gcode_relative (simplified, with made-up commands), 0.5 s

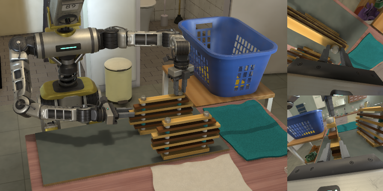R 443 211 130, 1 99 -11, 100 -1 0, 27. L 446 439 205, 0 0 -100, -30 95 0, 33. Base. Camera 1993 -218 1112, -83 26 -49, 30 95 1

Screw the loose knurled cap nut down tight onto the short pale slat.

T1 G91 G1 X0.0 Y0.0 Z0.0 A0.0 B0.0 C0.0 S23.2
T2 G91 G1 X-0.1 Y0.2 Z-0.3 A0.1 B0.0 C58.5 S32.8
